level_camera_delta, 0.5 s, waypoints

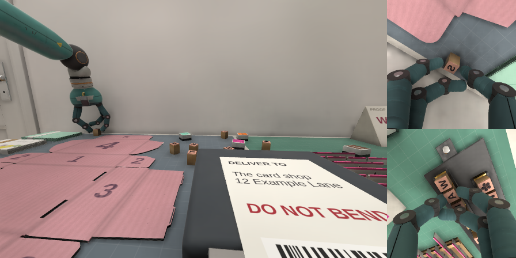R 428 91 97, 0 100 1, -53 0 -85, 0, tips 0 -14 146, 12 14 147, -12 -11 127. L -366 95 521, 0 97 24, -88 11 -46, 7, tips 0 21 146, 12 -20 146, -12 13 126. Base. Camera 125, 0 19 98, 100 0 0

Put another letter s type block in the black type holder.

R500500500t500509497i500492497m500498500 L500500500500500500493t500493500i500507500m500500500 B500500500
